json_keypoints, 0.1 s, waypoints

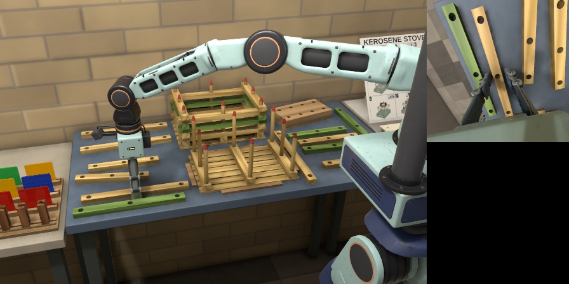R 325 627 26, 0 1 -100, 100 0 0, 38. Base. Camera -641 627 726, 84 -19 -51, -22 -97 -1
{"arm": {"points": [325.2, 626.3, 145.6, 296.4, 627.2, 25.6, 354.1, 627.1, 25.6]}, "base": [0.0, 0.0, 0.000]}

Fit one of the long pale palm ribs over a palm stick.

{"arm": {"points": [325.2, 627.3, 145.6, 315.3, 627.2, 25.6, 335.3, 627.1, 25.6]}}
